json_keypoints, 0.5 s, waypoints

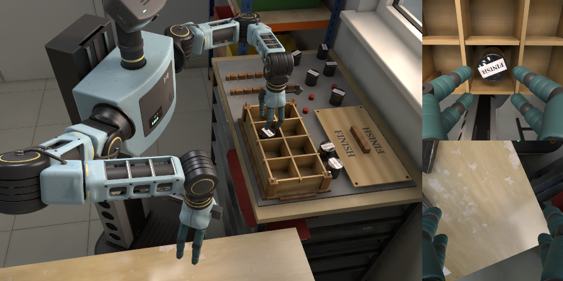R 363 -304 206, 0 0 -100, 0 100 0, 112, tips 19 -66 131, 19 66 131, -19 66 131, -19 -66 131. L 411 206 141, 1 0 -100, 50 -86 1, 45, tips 19 30 131, 19 -31 131, -19 -31 131, -19 31 131. Base. Camera 535 -711 980, -23 65 -72, 93 36 2
{"right": {"points": [363.6, -304.5, 326.4, 363.4, -370.1, 206.3, 363.3, -238.4, 206.5], "thumb": [18.6, -65.8, 131.2], "index": [18.6, 65.7, 131.2], "middle": [-18.6, 65.7, 131.2], "ring": [-18.6, -65.7, 131.2]}, "left": {"points": [409.9, 206.2, 260.6, 427.0, 177.9, 140.7, 394.4, 234.0, 140.4], "thumb": [19.0, 30.0, 130.9], "index": [18.6, -31.0, 130.6], "middle": [-18.6, -31.4, 130.9], "ring": [-18.6, 31.1, 130.5]}, "base": [0.0, 0.0, 0.000]}

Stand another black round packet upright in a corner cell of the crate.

{"right": {"points": [363.7, -304.2, 326.4, 363.5, -369.9, 206.3, 363.4, -238.2, 206.4]}, "left": {"points": [411.3, 206.0, 274.8, 428.1, 177.6, 154.8, 395.2, 234.3, 154.7], "thumb": [19.0, 30.9, 130.9], "index": [18.6, -31.7, 130.6], "middle": [-18.6, -30.5, 130.9], "ring": [-18.6, 30.4, 130.6]}}
